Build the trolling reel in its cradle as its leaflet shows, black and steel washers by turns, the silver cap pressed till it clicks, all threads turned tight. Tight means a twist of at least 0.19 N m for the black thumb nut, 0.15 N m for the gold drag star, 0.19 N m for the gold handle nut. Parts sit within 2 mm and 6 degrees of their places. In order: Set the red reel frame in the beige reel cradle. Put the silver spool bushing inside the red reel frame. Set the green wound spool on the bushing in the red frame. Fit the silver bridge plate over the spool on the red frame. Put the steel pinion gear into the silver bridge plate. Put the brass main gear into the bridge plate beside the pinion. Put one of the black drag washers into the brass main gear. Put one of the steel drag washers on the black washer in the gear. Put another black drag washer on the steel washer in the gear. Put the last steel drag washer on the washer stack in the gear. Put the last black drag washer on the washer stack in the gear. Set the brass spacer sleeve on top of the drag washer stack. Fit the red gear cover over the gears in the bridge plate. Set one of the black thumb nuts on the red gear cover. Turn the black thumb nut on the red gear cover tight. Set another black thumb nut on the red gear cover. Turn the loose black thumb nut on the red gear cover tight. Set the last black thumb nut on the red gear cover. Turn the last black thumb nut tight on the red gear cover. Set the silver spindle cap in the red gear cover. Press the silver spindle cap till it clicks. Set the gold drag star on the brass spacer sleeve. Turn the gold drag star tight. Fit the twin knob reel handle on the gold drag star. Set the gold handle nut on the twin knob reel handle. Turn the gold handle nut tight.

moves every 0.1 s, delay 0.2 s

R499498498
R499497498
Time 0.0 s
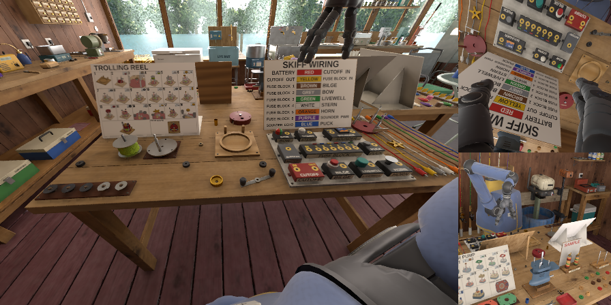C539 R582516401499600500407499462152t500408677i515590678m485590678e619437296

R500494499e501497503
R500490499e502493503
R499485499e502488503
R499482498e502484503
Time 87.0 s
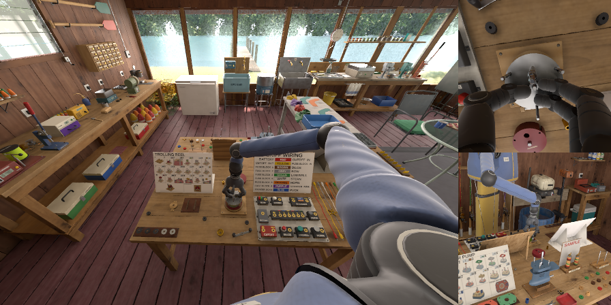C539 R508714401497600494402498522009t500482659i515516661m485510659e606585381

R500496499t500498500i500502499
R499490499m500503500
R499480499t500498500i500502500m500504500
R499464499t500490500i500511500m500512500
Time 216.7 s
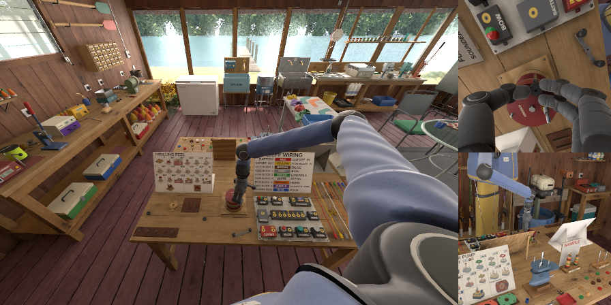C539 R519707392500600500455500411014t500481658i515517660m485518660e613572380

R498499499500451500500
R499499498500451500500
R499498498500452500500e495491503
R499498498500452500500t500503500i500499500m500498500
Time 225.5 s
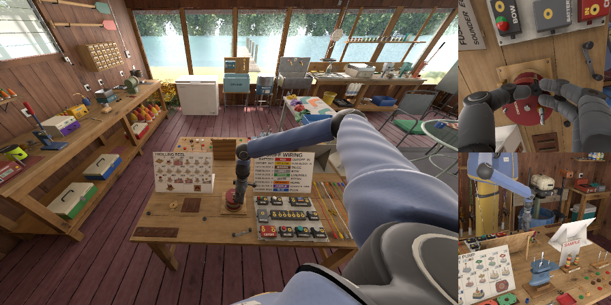C539 R519707393500600500467500406013t500482658i515517660m485518660e613571380

R498499499500459499500i500503500m500503500
R498498499500452499500
R498498498500451500500t500499500
R499499498500452500500i500501500e498492502
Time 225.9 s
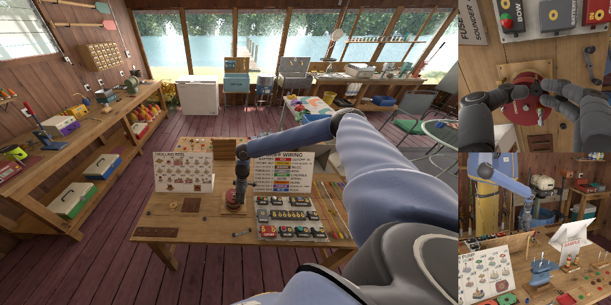C539 R518707393501600500491500400019t500479658i515520660m485521660e612571381

R499498498500452500500
R499498499500452500500t500502500i500499500m500498500e495490503
R499499498500452500500t500505500i500495500m500495500
R499498498500453500500m500495500
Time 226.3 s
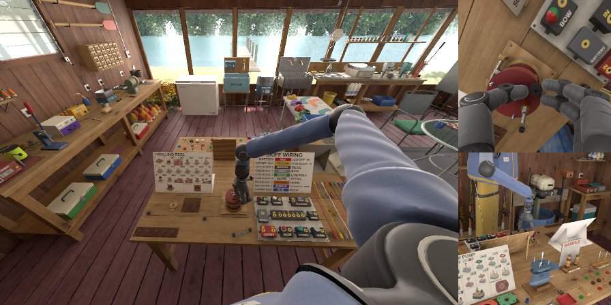C539 R518707392500600500557500418021t500478658i515521660m485521660e611567382

R499498498500480500500t500499500i500499500m500499500
R500499499500517500500t500501499i500499499m500498499e501504499
R500499499500541500500t500502498m500498498
R500499499500548500500t500504498i500497498m500497498
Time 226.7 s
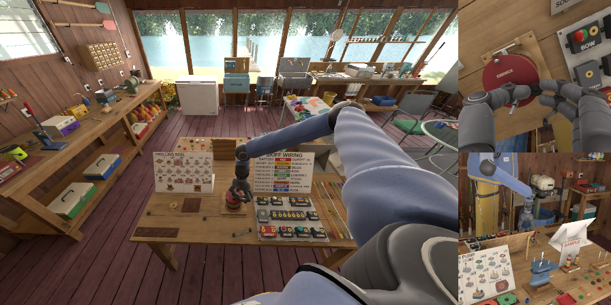C539 R518707392500600500586500449014t500481658i515517660m485518660e609565383

R500499499500549500500t500504499i500497499m500496498e505508497
R501499499500548500500
R500499499500548500500t500505498i500496498
R500499499500548500500i500496498m500495498
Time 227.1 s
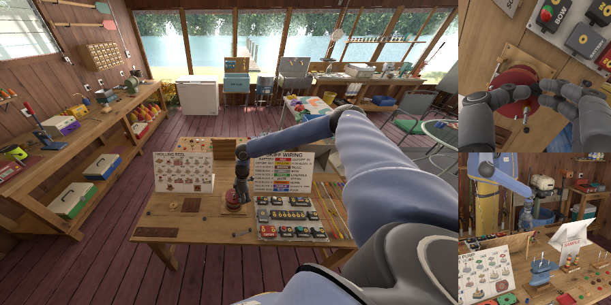C539 R518707392500600500535500406013t500482658i515517659m485517660e611568382

R500499499500548500500t500502499i500498499m500498499e504508497
R500499498500547499500t500499500i500501500m500501500
R500499499500521499500t500498500i500502500m500502500
R499499499500483500500t500497500i500504500m500503500
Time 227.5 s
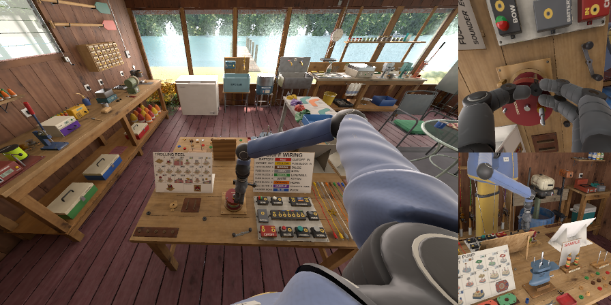C539 R519707393500600500467500406013t500482658i515517660m485518660e613571380

R498498499500459500500t500497500i500503500
R498498498500452500500e496492503
R498498499500451500500t500498501
R499498499500451500500e496490503
